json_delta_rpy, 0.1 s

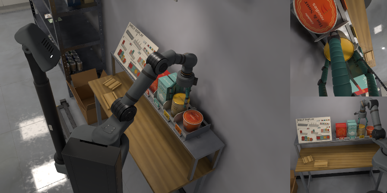R 537 -317 383, 0 1 -100, -83 56 0, 112. Base. Camera -682 -331 1512, 72 14 -68, 23 -97 4

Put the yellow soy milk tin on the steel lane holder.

{"arm": {"position": {"x": -5.3, "y": 0.3, "z": 15.3}}}
